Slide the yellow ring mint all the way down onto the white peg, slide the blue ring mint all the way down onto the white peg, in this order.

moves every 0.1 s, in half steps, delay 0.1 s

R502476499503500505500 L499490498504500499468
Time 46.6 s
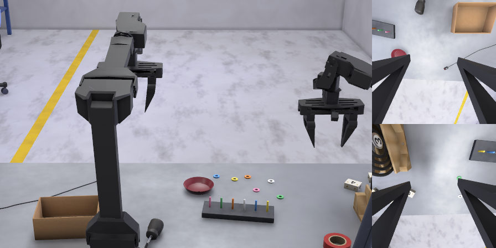C523 R585649567501600499400501495066 L465625567500600499400500495066

L510500505503496501500
L527516516502488499500
L550536529502478499500
L570554541499472498500
L589562552501468497500
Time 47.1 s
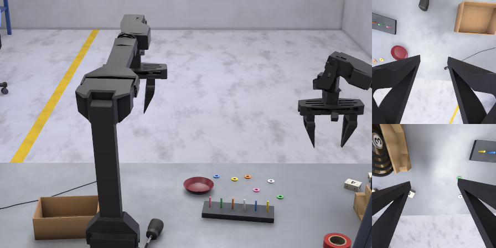C523 R585649567501600499400501495066 L469628569500600500401500487034

L602564560503466498500
L609566565503466498500
L613566567503466498500
L613566570505466497500
L613568570505466497500
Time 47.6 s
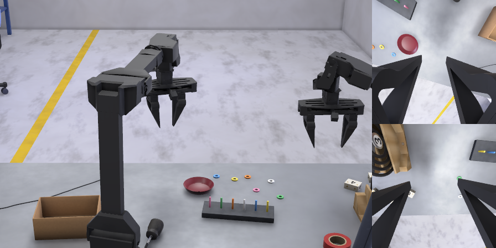C523 R585649567501600499400501495066 L488642580501600499407500463034

L613570570505466497500
L613570570503466498500
L613570570503466498500
L613572570505466497500
L610576569505466497500
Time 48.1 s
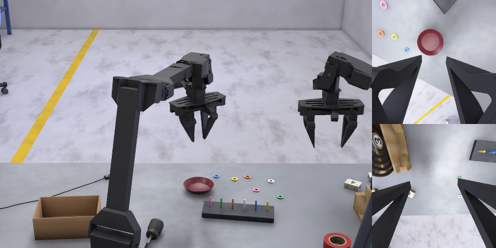C523 R585649567501600499400501495066 L508657593501600500419501441034

L607582569505466497500
L599588564504466495500
L589592556504464495500
L574586547504466495500
L557572537504468495500
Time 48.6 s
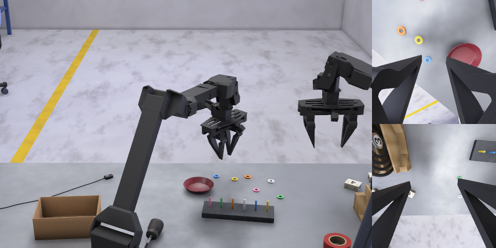C523 R585649567501600499400501495066 L526676604502600501437502423034

L543554529505474497500
L531536522505482497500
L523520516505488497500
L516504513
hold
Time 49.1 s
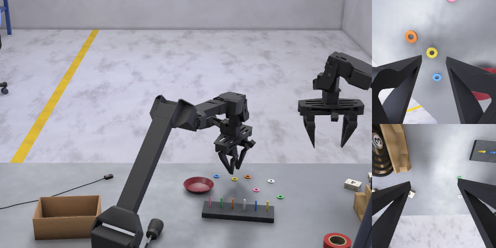C523 R585649567502600499400501495066 L532688608502600501449502414034

hold
L508486509
L506496513
L507508517
L503518515502498499500
L499522510500498500500
